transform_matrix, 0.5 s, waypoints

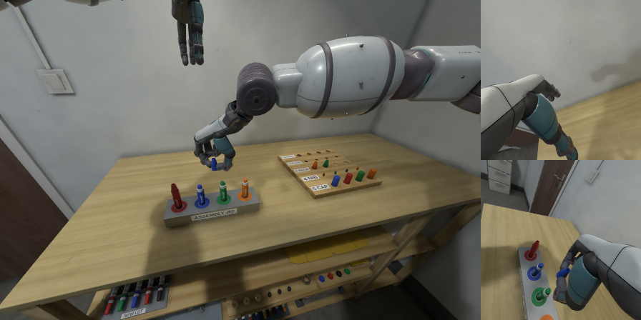R 656 -134 993, -1 0 -100, 82 58 -1, 7, tips 24 37 133, 27 73 135, 9 55 79. L 819 -144 1276, 0 0 -100, -100 0 0, 119, tips 22 14 152, 30 -130 154, 6 -130 154. Base. Camera 257 -37 1262, 78 -35 -52, -41 -91 0
right matrix: -0.579 0.815 -0.013 0.656 0.815 0.579 -0.002 -0.134 0.006 -0.012 -1.000 0.993; gripper: 0.007; thumb: 0.024 0.037 0.133; index: 0.027 0.073 0.135; middle: 0.009 0.055 0.079
left matrix: 0.000 -1.000 -0.001 0.819 -1.000 0.000 0.001 -0.144 -0.001 0.001 -1.000 1.276; gripper: 0.119; thumb: 0.022 0.014 0.152; index: 0.030 -0.130 0.154; middle: 0.006 -0.130 0.154
base: 0.000 0.000 0.000

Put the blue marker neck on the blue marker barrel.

right matrix: -0.580 0.815 -0.010 0.657 0.815 0.580 0.003 -0.090 0.008 -0.007 -1.000 0.977; gripper: 0.000; thumb: 0.025 0.040 0.132; index: 0.027 0.069 0.133; middle: 0.009 0.056 0.079
left matrix: 0.000 -1.000 0.000 0.819 -1.000 0.000 0.000 -0.144 0.000 0.000 -1.000 1.276
